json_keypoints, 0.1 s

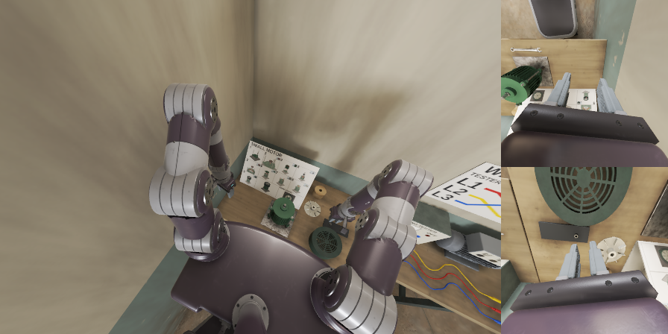R 422 -274 120, 3 1 -100, -19 98 0, 21. L 285 263 298, -1 0 -100, 28 96 0, 50. Base. Camera 10 26 1000, 52 22 -83, 38 -92 0
{"right": {"points": [417.7, -274.5, 240.2, 425.8, -293.9, 120.3, 418.1, -253.8, 120.3]}, "left": {"points": [285.9, 262.6, 418.4, 294.8, 296.4, 298.3, 275.4, 228.8, 298.5]}, "base": [0.0, 0.0, 0.000]}

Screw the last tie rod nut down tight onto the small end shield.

{"right": {"points": [425.8, -292.8, 215.4, 439.2, -310.3, 95.7, 423.2, -272.6, 95.4]}, "left": {"points": [285.0, 262.8, 418.3, 294.2, 296.6, 298.3, 274.8, 229.0, 298.3]}, "base": [-0.2, -0.1, 0.000]}
